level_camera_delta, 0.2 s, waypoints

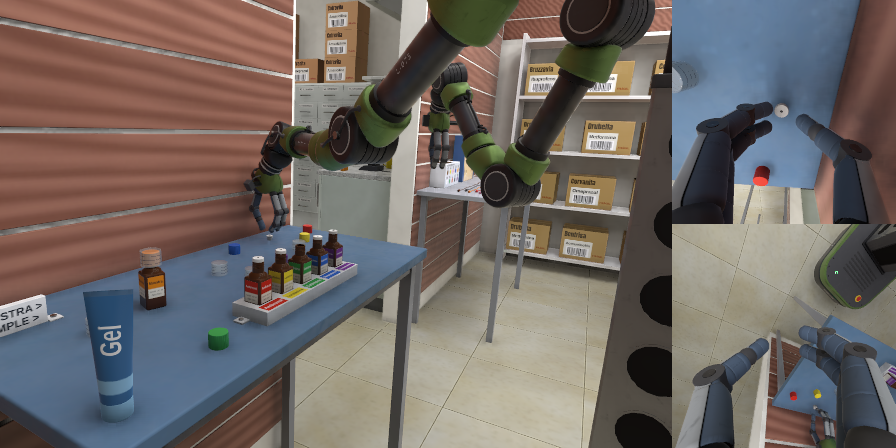R 290 93 1283, 0 100 -7, 4 -7 -100, 33, tips 0 -25 146, 12 24 146, -12 24 146. L -170 264 1153, 4 100 -2, -83 4 55, 25, tips 0 22 146, 12 -21 147, -12 -20 147. Base. Camera 1091, 1 22 98, 100 -4 0

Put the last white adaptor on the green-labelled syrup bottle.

R499500500500500500501t500500500i500500500m500500500 L501516500500500500499t500497500i500502500m500502500 B500500500
